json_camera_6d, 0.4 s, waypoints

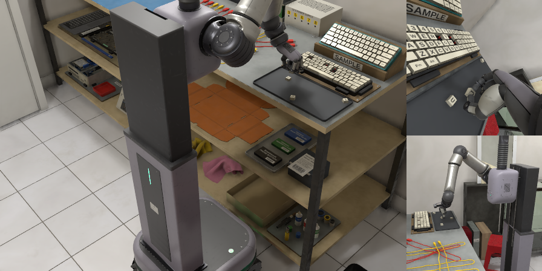R 317 -226 1747, 4 78 62, 77 37 -52, 5, tips 14 26 90, 15 51 92, 6 37 54, -8 34 49. Base. Camera 976, -4 -78 -62
{"arm": {"position": [0.317, -0.226, 1.747], "rotation": [0.635, -0.498, 0.590, 0.771, 0.373, -0.516], "gripper": 0.005, "thumb": [0.014, 0.026, 0.090], "index": [0.015, 0.051, 0.092], "middle": [0.006, 0.037, 0.054], "ring": [-0.008, 0.034, 0.049]}, "base": [0.000, 0.000, 0.000]}

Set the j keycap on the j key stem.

{"arm": {"position": [0.436, -0.242, 1.761], "rotation": [0.755, -0.431, 0.494, 0.655, 0.452, -0.606], "gripper": 0.000, "thumb": [0.015, 0.033, 0.088], "index": [0.016, 0.044, 0.088], "middle": [0.006, 0.038, 0.053], "ring": [-0.008, 0.035, 0.048]}, "base": [0.000, 0.000, 0.000]}
